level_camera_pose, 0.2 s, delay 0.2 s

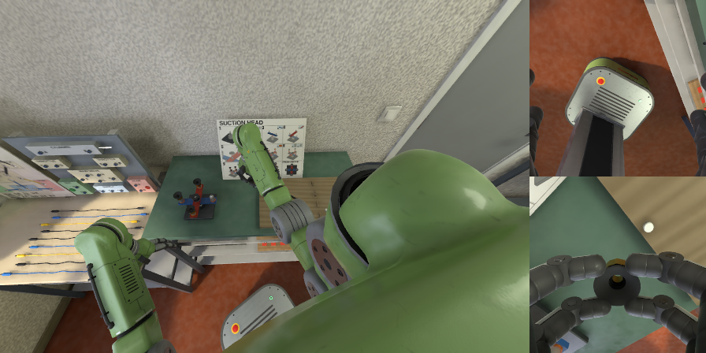R -57 631 470, 1 100 0, 81 -1 -59, 13, tips 18 -15 129, 18 13 130, -18 13 130, -18 -13 130. L -387 675 145, 0 100 0, 44 0 90, 126, tips 18 74 147, 18 -74 147, -18 -74 147, -18 74 147. Base. Head -35 52. Camera 745, 0 79 62, 100 0 0
R486658368501600500581499441013t500500500i500500500m500500500r500500500 L403669286500600500544500590126t500500500i500500500m500500500r500500500 B500500500 E500500

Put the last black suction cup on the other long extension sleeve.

R462655359500600500598500478000t500502498i500495498m500495497r500506497
